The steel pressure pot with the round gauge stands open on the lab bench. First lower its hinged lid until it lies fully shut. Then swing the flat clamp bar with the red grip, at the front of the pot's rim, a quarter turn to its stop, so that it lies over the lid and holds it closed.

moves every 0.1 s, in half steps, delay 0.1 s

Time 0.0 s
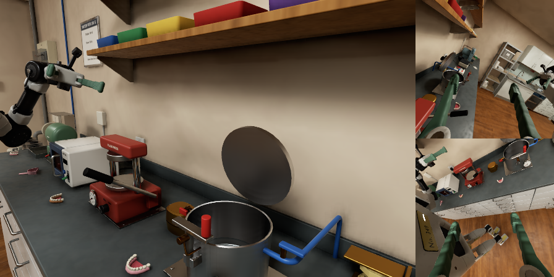C513 R381501297516573566573537442124e357487186 L413499439563507423428468438124e313549500

hold
L517504496497498503500
L542510492495496509500
L569516489490492515500
L591522485488490519497
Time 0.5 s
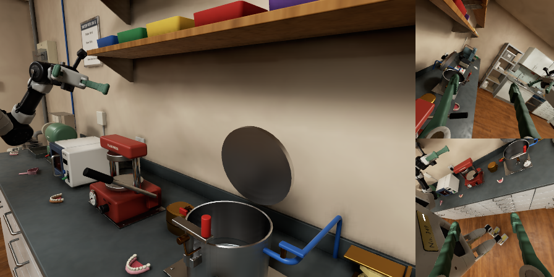C513 R381501297516573566573536442124e357487186 L419501438565508424431463438124e315548500

L601524483487488521500
L604524483484488521492
L597522484484488521500
L590520486488488519500e560472505
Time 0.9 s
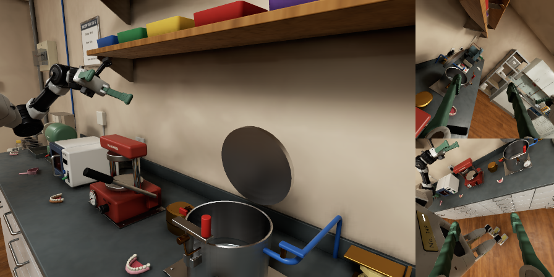C513 R381501297516573566573536442124e357487186 L443506433569511428445444438113e327537505

L587520486488488519493
L584518487487488518500
L583518488488490516492
L587520486487490518500
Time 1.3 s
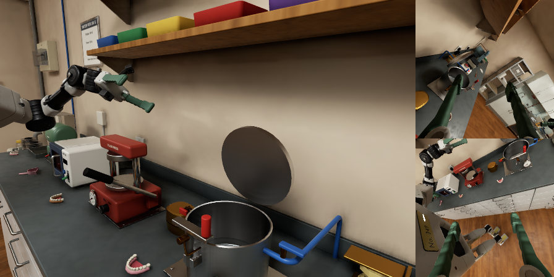C513 R381501297516573566573536442124e357487186 L462511431572514432458432440099e342535503

L594522485486488519491
L600524481487488521500
L602522481487488521491
L604522480486488522500
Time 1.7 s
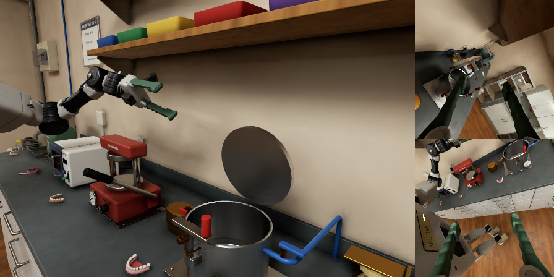C513 R381501297516573566573536442124e357487186 L483516427575519436473420446082e362536494

L601524480486488522492
L602524481486488522500
L602524481486486522497
L602524478486486522500
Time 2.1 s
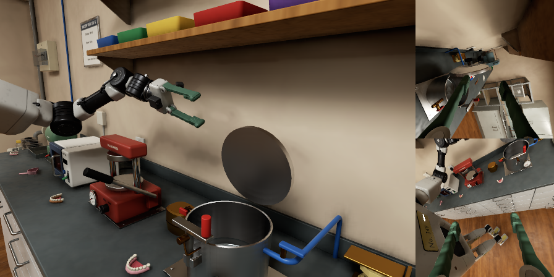C513 R381501297516573566573536442124e357487186 L503521424576524439489413453072e376535484

L602524478489488522500
L597522479488490519500
L588522479490490518500e562442437
L580522480492490515500e553434443
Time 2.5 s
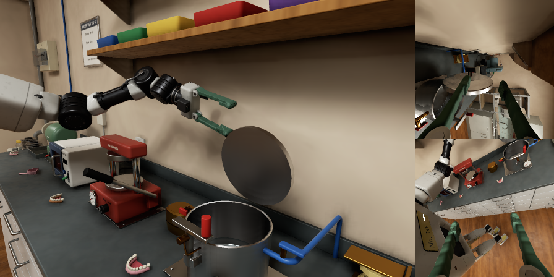C513 R382501297516573566573536442124e357487186 L525526419576530442507408461072e393526470

L567514482e546440442
L551512481e538452443
L529506488500498500500e522474463
L511502497e508494488
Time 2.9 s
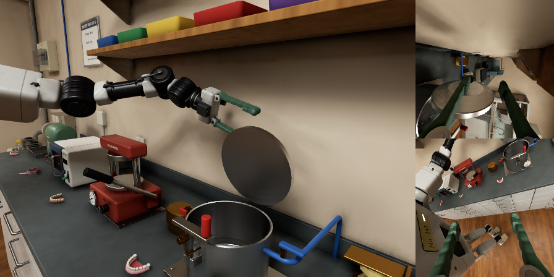C513 R382501297516573566573536442124e357487186 L538529416576532444512407464072e403513457

hold
hold
hold
hold
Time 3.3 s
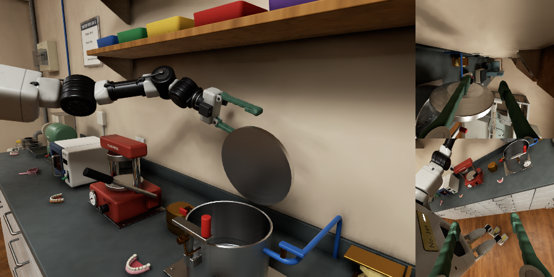C513 R381501298516573566573536442124e357487186 L538529416577532444512407464072e404512455

R501508499e507510501 L501512499
R504526501500500503500e484510491 L500536500500500503500e502530513
R510554501499500507500e478524486 L500556500e501554523
R514572499500500508500e497550492 L500552500e501564525
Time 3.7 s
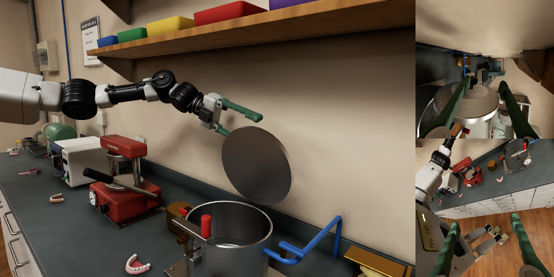C513 R382506297515574566572538442124e355488185 L538536415576533445514408464072e405515456

R514578499502500510500e510564495 L501544501e500560524
R511572499502500510500e513560498 L501532499e500550521
R508554500499500507500e516550501 L499518499e501542520
R503528500500500503500e516532503 L497502500500500497500e501530517
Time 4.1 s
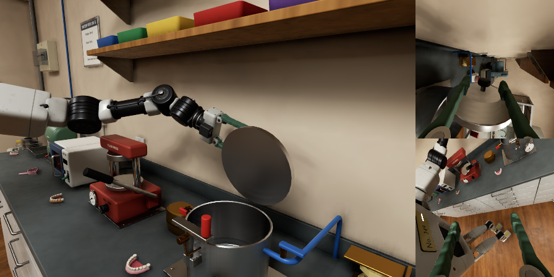C513 R385523297509574566569544442124e357503184 L538545415576533445514408464072e405530462

Re507514501 L499492501e499510510
L500490500
hold
R501502499
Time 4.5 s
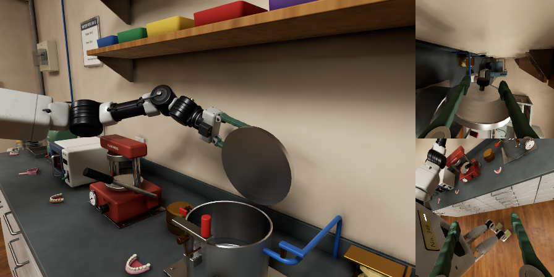C513 R385524297509574567569544442124e358505184 L538544416577532445512408464072e405531464

hold
L507508493
L517514481500500500495
L528518469
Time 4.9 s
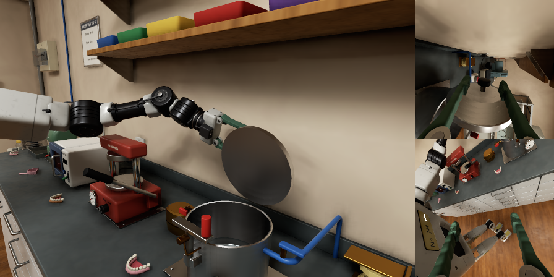C513 R385524297509574567569544442124e358505184 L539545414577532444512407464072e405531463

L533522463500500500484
L528520466
L520514478
L511506488
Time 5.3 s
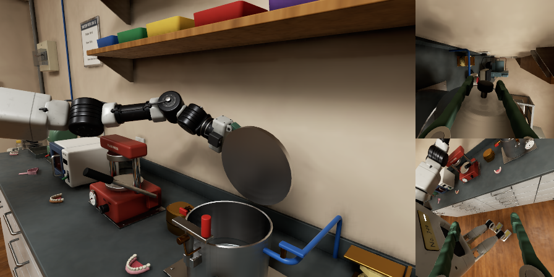C513 R386524297509574567569544442124e358505184 L545549407577532444512407464056e410529453

R499500501 L504504496
hold
L500500500500500500460
L500500500500500500460
L500502500500500500460
